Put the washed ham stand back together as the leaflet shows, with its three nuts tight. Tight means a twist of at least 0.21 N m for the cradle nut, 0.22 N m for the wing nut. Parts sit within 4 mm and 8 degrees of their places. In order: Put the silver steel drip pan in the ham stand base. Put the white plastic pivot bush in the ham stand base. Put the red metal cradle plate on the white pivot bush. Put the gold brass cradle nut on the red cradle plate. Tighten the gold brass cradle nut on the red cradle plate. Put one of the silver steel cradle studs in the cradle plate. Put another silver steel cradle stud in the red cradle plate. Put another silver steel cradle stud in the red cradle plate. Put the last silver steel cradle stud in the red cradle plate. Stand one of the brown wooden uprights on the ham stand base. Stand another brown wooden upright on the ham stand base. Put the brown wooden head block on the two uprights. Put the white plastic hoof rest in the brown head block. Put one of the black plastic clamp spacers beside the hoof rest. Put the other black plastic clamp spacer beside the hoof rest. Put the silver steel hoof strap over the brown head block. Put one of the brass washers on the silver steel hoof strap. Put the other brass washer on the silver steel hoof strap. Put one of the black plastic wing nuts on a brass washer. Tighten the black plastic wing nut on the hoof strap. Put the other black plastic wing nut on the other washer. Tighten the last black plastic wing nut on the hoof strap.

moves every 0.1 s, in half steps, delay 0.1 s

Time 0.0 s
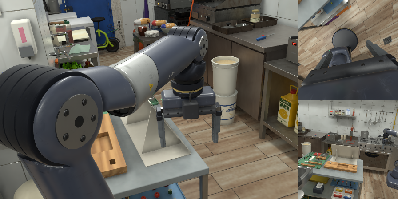C525 R513599388500600500600500503110e466535318

hold
R500494500
R500482500e500482500
R500466500e500464500
R500454500e500456500
R500448500e500458500
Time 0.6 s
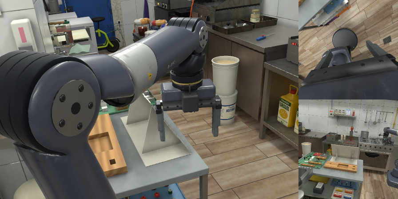C525 R513593388500600500600500503110e466531318

R502452499e500458500
R502460499e500458500
R500462500e500460500
R500462500e500460500
R500472500e501460502
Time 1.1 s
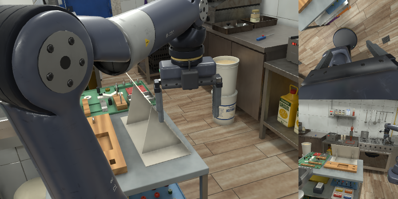C525 R513581388500600500600500503110e466519318

R500488500e501476502
hold
hold
hold
hold
hold
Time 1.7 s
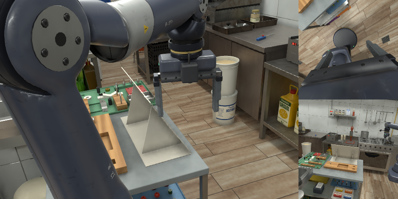C525 R513578388500600500600500503110e466514318

B500498502
B499493507
B499488512
B499484516
B499479521
B498475526
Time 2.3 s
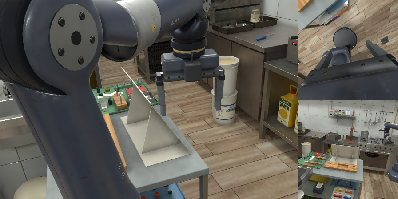C525 R515578389500600500600500505110e471514318

B498471531
B498466535
R503500501 B497461539
B497457543
B498454548
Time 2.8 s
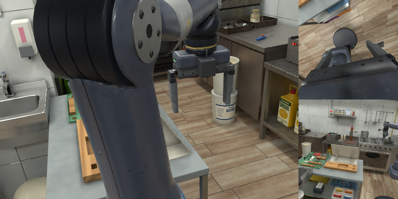C525 R522578394500600500598500518110e487514317

B498451551
B497446555
B497443558
B498440561
B498439563
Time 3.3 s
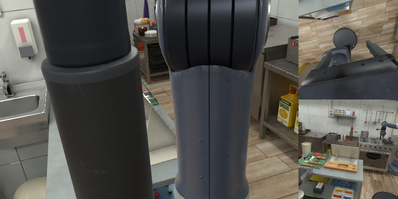C525 R533578403500600500593500538110e514514321

B498436566
B498433569
B498432569
B498429573
B498429573
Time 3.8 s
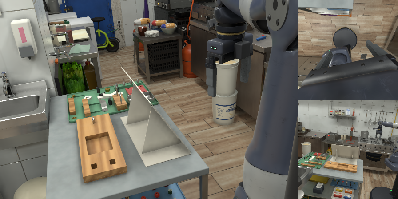C525 R542578416500600500582500558110e546514333

B498427575
B498427575
B498427575
B498426577
B498426576
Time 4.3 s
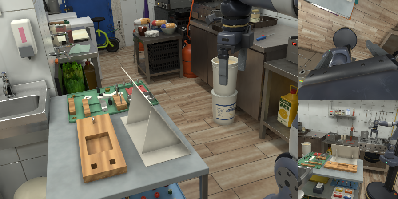C525 R551578436500600500560500580110e577514356

B498426575
B498427574
B498429574
B498431571
B498431570
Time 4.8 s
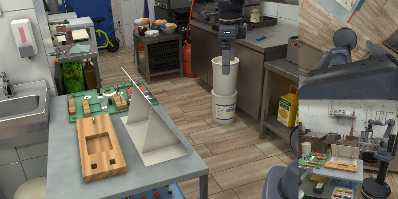C525 R552578456500600500534500594110e600514386

B498433568
B498437565
B497439563
B497441561
B498444558
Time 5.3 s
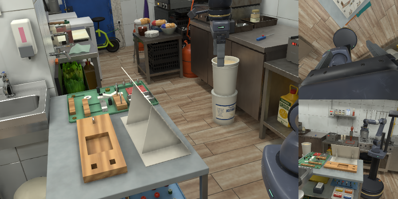C525 R548578474500600500509500600110e612514419

B498447554
B498451550
B498455546
B497458543
B497463538
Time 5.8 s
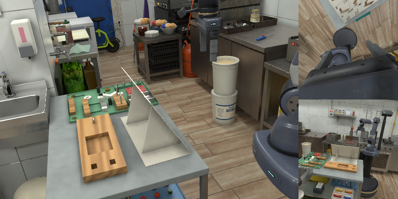C525 R543578485500600500491500600110e616514446

B498467534
B499472529
B498476525
B498481520
B499485516
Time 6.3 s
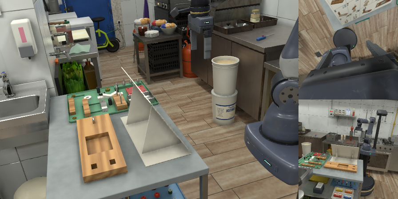C525 R537578494500600500477501597110e616514462

B499489511
B499494506
hold
hold
hold
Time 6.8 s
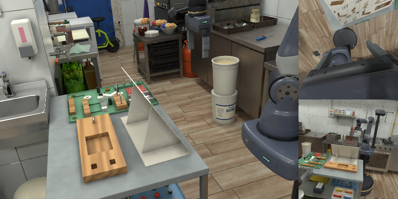C525 R536578496500600500473501596110e615514467

hold
B500499500
B500492500
B501478501
B502463502
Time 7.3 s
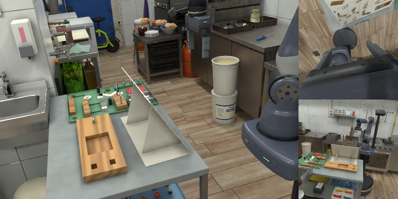C525 R536578496500600500473500596110e615514468

B502453502
B502450501
B502454501
B501463502
B500479501
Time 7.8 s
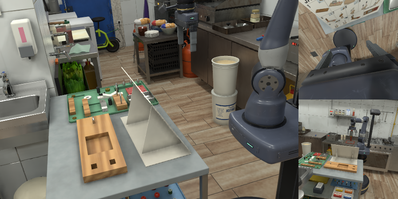C525 R529578517500600500473500596110e608514491

hold
hold
hold
hold
hold
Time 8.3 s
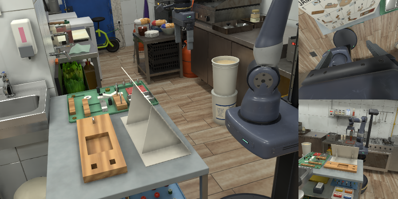C525 R527578523500600500472500596110e607514496

hold
hold
R494508511
R486516526
R472528545
R460540562
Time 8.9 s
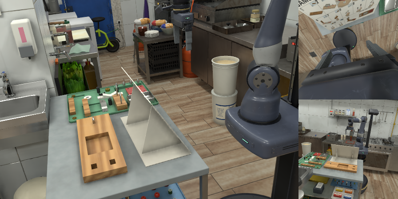C525 R525580526500600499472501596110e604514497

R450552580
R445558591
R442562594
R443562596
R441564597
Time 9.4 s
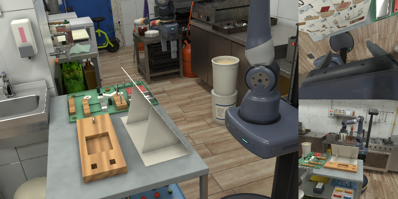C525 R514592545500600499472501596110e583515507

R443562596
R443562596
R441562597
R440562595503500501500
R442562594
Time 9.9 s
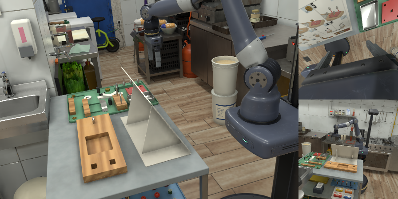C525 R498610572501600499472501596110e560526527

R443560592
R447560587
R456560573
R467556554
R478552534
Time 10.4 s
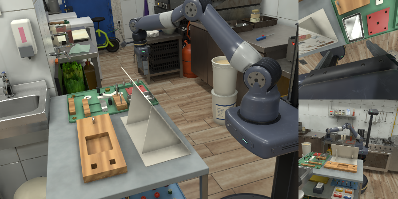C525 R482629599501600499473501596110e543548545

R487550519
R492550512
R495550509
R496550506
R496548506
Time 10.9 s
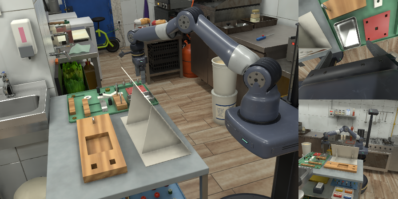C525 R478644605500600500472500596110e538559551

R496548506
R496548506
R496544506
R498536505
R500526504
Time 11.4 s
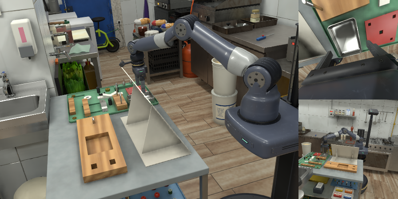C525 R477656607500600500473500596110e535567554

R501516502
R500506500
hold
hold
hold
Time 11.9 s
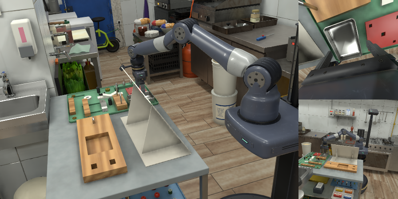C525 R476662608500600500473500596110e534570555

hold
R503496497
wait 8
R501502497
R499506494
R498514490
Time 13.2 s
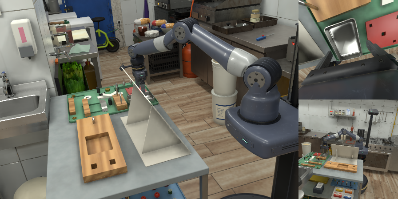C525 R476662607500600500473500596110e534570555

R498520490
R499524492
R499524494
R500520496
R501512497
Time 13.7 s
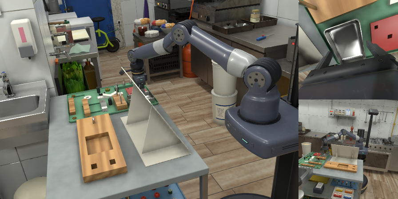C525 R475668605500600500473500596110e533572555

R502506499
hold
R502498499
R501498497498500501492
hold
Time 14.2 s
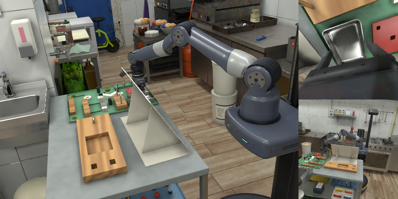C525 R475670605500600500473500596110e532573555

R502498499
R502498499501500502492
R502498499
hold
hold
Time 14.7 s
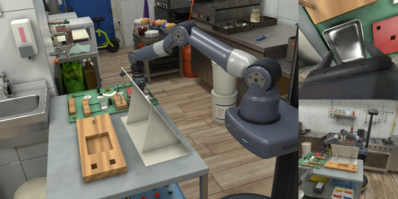C525 R475670605499600499473501596100e533573555

R502498499502500499492
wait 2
R502494499500500500500
R502488499
R502480499
R501472497
R501462497
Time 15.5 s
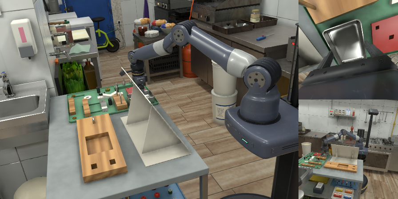C525 R475668605500600500473500596100e533572555

R502456499
R502454499
R502460499
R502470499
R502478499
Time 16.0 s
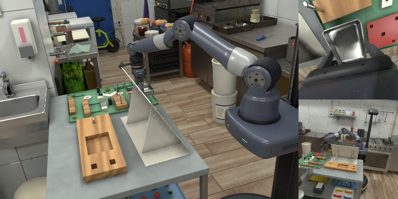C525 R475658605500600500472500596100e534567553

R502486499
hold
hold
hold
B500501498
B499504494
